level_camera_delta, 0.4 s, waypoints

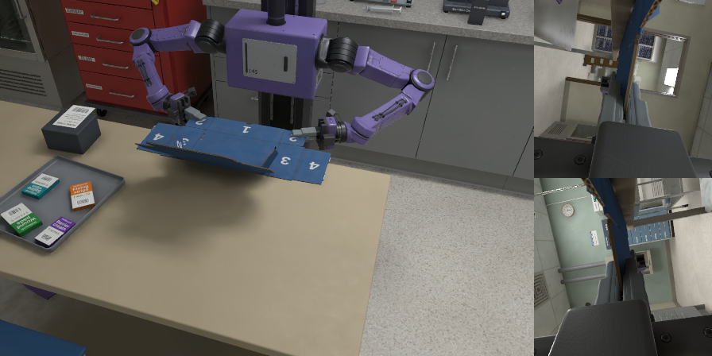R -214 865 1323, 76 0 -65, 0 100 0, 7. L 94 865 1231, -99 0 -13, 0 -100 0, 7. Base. Camera 1716, 0 64 76, 100 0 0

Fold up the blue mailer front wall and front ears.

R503481502540509490499 L502482497539495486499 B500500500
